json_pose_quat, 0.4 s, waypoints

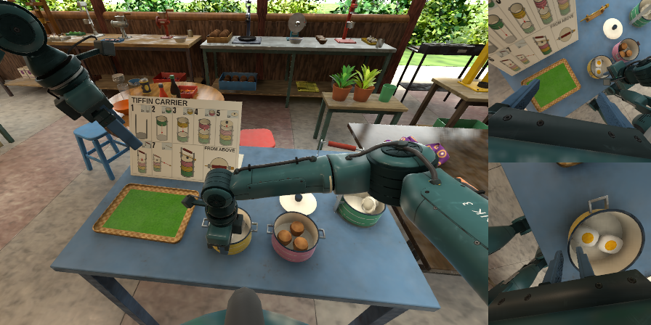R 393 48 881, 0 0 -100, 99 -14 0, 25. L 502 255 1152, 23 -31 -92, -77 -64 2, 109. Base. Head 0 40. Camera 114 0 1389, 77 0 -64, 0 -100 0
{"right": {"position": [0.393, 0.048, 0.881], "rotation": [0.001, -0.754, -0.657, 0.002], "gripper": 0.025}, "left": {"position": [0.502, 0.255, 1.152], "rotation": [0.090, 0.888, -0.417, 0.174], "gripper": 0.109}, "base": [0.000, 0.000, 0.000], "head": [0.001, 0.698]}

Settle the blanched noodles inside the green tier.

{"right": {"position": [0.414, -0.049, 0.983], "rotation": [0.001, -0.749, -0.663, -0.001]}, "left": {"position": [0.501, 0.255, 1.152]}, "head": [0.003, 0.698]}
